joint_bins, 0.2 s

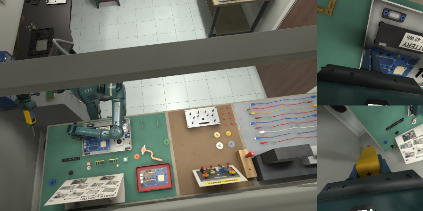R joints 116 76 -67 139 97 -105 70, 336 -289 350, 58 -8 -81, 14 99 0, 42. L joints 74 12 -87 102 -106 93 -75, 366 -26 52, 0 0 -100, -26 97 0, 5. Torso joints 381. Base. Camera 659 643 1529, -39 -9 -92, -14 99 -3

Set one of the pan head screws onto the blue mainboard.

128 128 128 128 128 128 128 74 126 128 126 127 125 126 127 12 128 128 128 128
